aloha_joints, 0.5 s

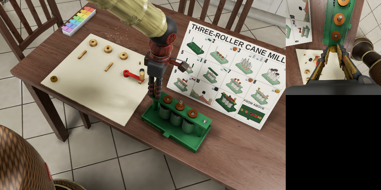R joints -8 27 32 79 0 41 -123, 651 91 156, 0 0 -100, -75 -66 0, 28. Torso joints 261. Camera 356 -373 898, 26 51 -82, 90 -44 1
[-0.144, 0.479, 0.555, 1.384, 0.002, 0.718, -2.153, 0.21, 0.261]

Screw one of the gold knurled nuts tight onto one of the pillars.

[-0.144, 0.481, 0.555, 1.384, 0.004, 0.717, -1.724, 0.13, 0.261]
